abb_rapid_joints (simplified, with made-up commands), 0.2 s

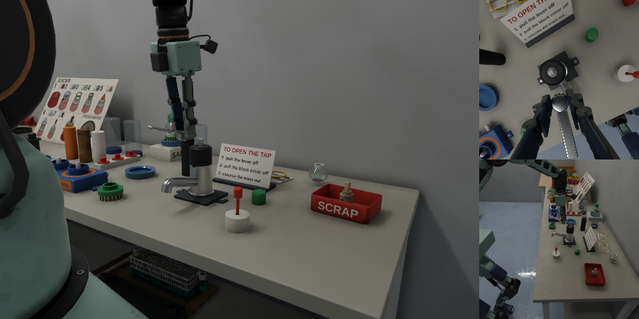R joints -19 37 29 85 -26 56 -120, 503 353 179, 14 3 -99, -9 -100 -5, 28. Torso joints 323. Camera 11 -234 299, 73 63 -25, 66 -76 1
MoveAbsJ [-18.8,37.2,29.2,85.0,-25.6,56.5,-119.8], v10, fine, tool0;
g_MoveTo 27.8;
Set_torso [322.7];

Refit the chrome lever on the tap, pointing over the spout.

MoveAbsJ [-17.7,36.7,30.6,85.6,-28.1,55.9,-127.0], v50, fine, tool0;
g_MoveTo 17.4;
